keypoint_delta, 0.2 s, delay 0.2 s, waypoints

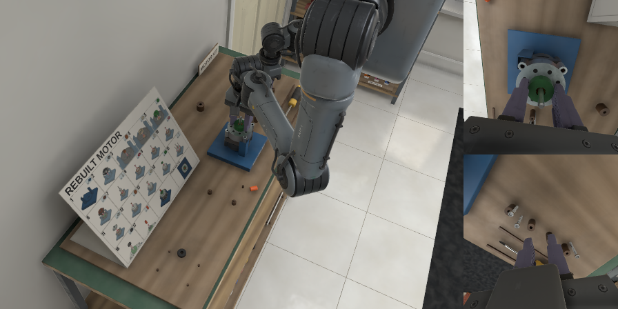R 171 984 1090, 0 100 0, -42 0 91, 22. L 86 955 902, -1 100 0, -88 0 48, 37. Base. Camera 1087, 5 78 63, 100 -6 0

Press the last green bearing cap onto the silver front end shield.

R500500500499499499500499499 L499502500513500494490499505 B500500500
